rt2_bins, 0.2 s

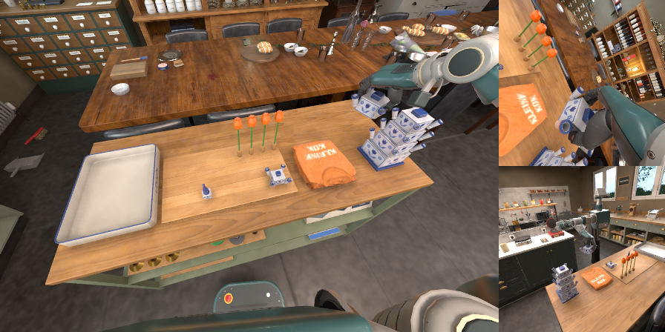R 563 -410 320, 28 -24 -93, 82 57 10, 54, tips 17 12 124, 24 81 125, 6 81 125, -10 43 56, -22 42 51. Base. Camera 126 -11 641, 59 -4 -81, -7 -100 0

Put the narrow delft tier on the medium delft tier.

0 133 90 128 129 127 110 151 128 128 128 128 128 128 128 128 128 128 128 128 128 128 128 128 128 128
